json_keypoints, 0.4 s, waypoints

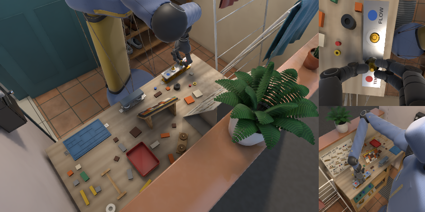R 518 -171 82, 4 -2 -100, -89 45 -4, 12, tips 0 -18 158, 15 16 161, -15 16 161. Base. Camera 721 -1112 1009, -19 51 -84, 93 36 1
{"arm": {"points": [513.4, -169.1, 202.0, 532.2, -178.7, 82.8, 503.5, -164.1, 81.5], "thumb": [0.0, -18.5, 158.1], "index": [15.2, 16.3, 160.8], "middle": [-15.2, 16.3, 160.8]}, "base": [0.0, 0.0, 0.000]}

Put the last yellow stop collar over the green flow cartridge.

{"arm": {"points": [527.3, -175.6, 229.3, 551.3, -188.8, 110.5, 512.6, -168.7, 108.5], "thumb": [0.0, -26.2, 158.3], "index": [15.2, 24.3, 159.9], "middle": [-15.2, 24.3, 159.9]}}
